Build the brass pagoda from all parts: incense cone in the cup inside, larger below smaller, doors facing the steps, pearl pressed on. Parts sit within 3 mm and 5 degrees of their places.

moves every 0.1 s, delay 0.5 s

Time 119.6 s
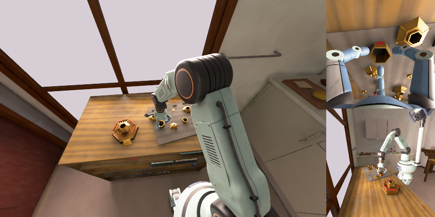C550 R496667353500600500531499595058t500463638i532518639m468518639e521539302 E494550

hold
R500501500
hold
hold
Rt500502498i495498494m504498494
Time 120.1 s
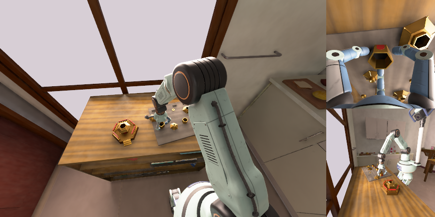C550 R496671353500600500531499595058t500463638i532518639m468518639e520542304 E494550

Rt500505494
Ri496498495m504498495
Ri496498498m504498498
Ri496498499m504497499
Rt500501500m500500499
Rt500501502i499499500
Ri496497498m504499498
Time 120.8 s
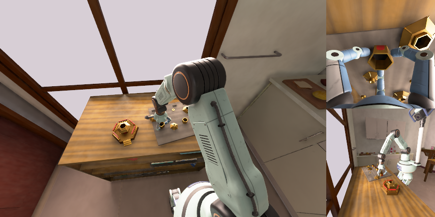C550 R496672353500600500531499595049t500468634i528516633m472516633e520542304 E494550

Rt500505500i492495495m509495496
Rt500507498i490494494m511494495
R500499500i490495495m510495496
R500496500
R498491500500498500500
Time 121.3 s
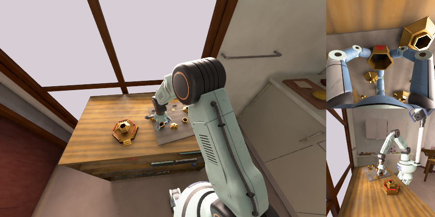C550 R496672353500600500531499595047t500468634i526515633m472516633e520542304 E494550

R491487498500493500500m509495497
R482484496500487500500i491496497
R471482495500478500500
R460480493500469500500
R455480492500465500500
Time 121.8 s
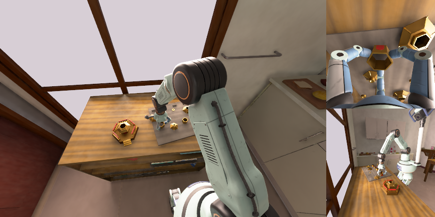C550 R495670353500600500530499595044t500469635i525514632m474515632e520541303 E494550

R454481492499465500500
R453482491499464500500
R453483491500464501500
R453485491500464501500
R454487492500464500500t500507497
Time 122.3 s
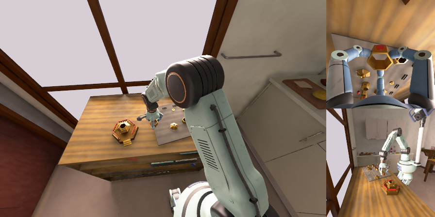C550 R481661350500600501492499600044t500469635i525514632m474515633e516538299 E494550

R454491492500464500500
R455495492500465501500
R458499492500468501500
R465501493500473500500
R478502495500482500500
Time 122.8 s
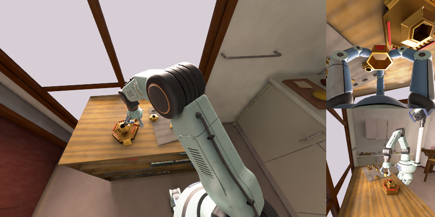C550 R455652345500600500431500572044t500469635i525514632m474515633e505540293 E494550

R489502498500491501500
R496503500500497501500
R499503500
R500502500t500508496i492496497m508495497
R500501500
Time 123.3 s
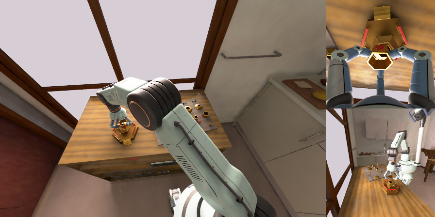C550 R434651342501600501403500522044t500469635i525514632m474515633e494549291 E494550

hold
hold
hold
R500502501500499499500
R500505501501499499500
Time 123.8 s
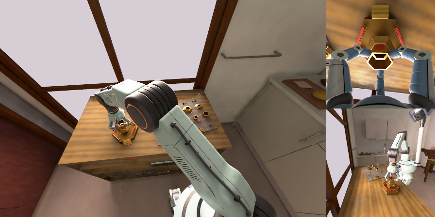C550 R432652341500600501402500518044t500469634i525515633m473515633e492551291 E494550

R499507501501500499500
R500507500
R500507500
R500506500
R500504500
R500503500
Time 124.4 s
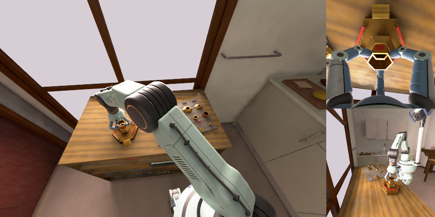C550 R432654342501600501401501517044t500469634i525515633m473515633e491553292 E494550

hold
hold
Rt500506496i494496498m507497498
R500500500t500502499i498499499m502499499
Rt500499500i501501500m499500500
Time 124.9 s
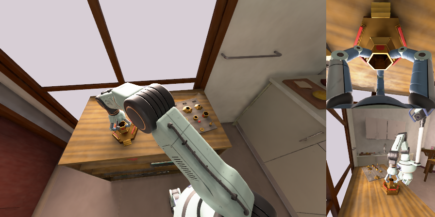C550 R432657342501600501401501517044t500469634i525515633m473515633e490554292 E494550

R500499500t500497500i503502500m497501501
R500495500t500495502i504503503m496502504
R500490500t500493505i506503506m494504507
R500487500t500496504i504502505m497502504
R502486501t500499502
R509486504m501499499
